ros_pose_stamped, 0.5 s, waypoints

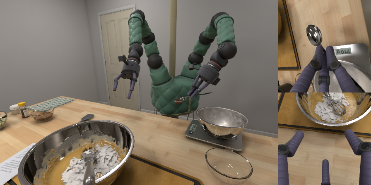R 496 -501 1135, 62 -39 -68, -23 -92 32, 80. L 523 -190 1091, -12 -60 -79, -81 53 -27, 8. Camera 1083 -587 1311, -93 23 -29, 26 96 -5
right_pose: {position: {x: 0.4958, y: -0.5007, z: 1.1351}, orientation: {x: 0.915, y: -0.049, z: 0.349, w: 0.194}}
right_gripper: {position: 0.0796}
left_pose: {position: {x: 0.5233, y: -0.1901, z: 1.0906}, orientation: {x: 0.414, y: -0.851, z: 0.256, w: 0.196}}
left_gripper: {position: 0.0075}

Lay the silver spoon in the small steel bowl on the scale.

right_pose: {position: {x: 0.4957, y: -0.5008, z: 1.1351}, orientation: {x: 0.915, y: -0.049, z: 0.349, w: 0.194}}
left_pose: {position: {x: 0.6142, y: -0.1139, z: 1.0772}, orientation: {x: 0.535, y: -0.814, z: 0.201, w: 0.106}}
left_gripper: {position: 0.0004}
